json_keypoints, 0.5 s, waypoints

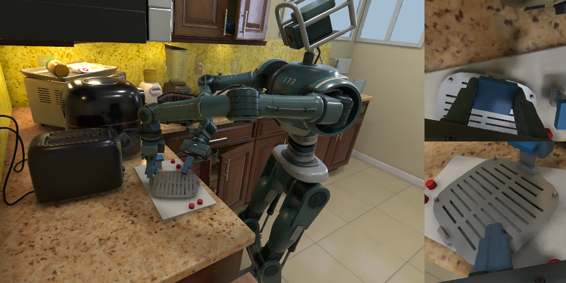R 475 62 35, 49 63 -61, 79 -62 0, 0. L 599 106 70, 2 0 -100, -10 -99 -1, 43. Base. Camera 577 883 549, -21 -88 -42, -98 20 8
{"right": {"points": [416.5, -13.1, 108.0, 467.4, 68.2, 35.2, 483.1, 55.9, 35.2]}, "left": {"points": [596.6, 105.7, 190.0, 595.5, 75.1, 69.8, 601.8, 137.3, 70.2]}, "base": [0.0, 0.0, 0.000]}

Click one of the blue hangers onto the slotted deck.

{"right": {"points": [416.1, -13.3, 101.8, 466.1, 67.0, 27.3, 482.0, 54.5, 27.2]}, "left": {"points": [598.8, 106.7, 188.9, 595.5, 65.6, 68.9, 603.7, 147.7, 68.9]}, "base": [0.1, 0.1, 0.000]}
